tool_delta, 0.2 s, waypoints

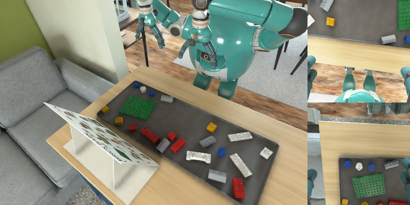R -65 511 912, 0 100 0, 85 0 -53, 126, tips 0 -75 146, 12 74 147, -12 74 147. L 138 482 684, 0 100 0, -85 0 53, 126, tips 0 75 145, 12 -74 147, -12 -74 147. Base. Camera 775, -6 72 69, 100 8 0

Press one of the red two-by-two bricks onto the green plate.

R500500500 L500500500 B506476508
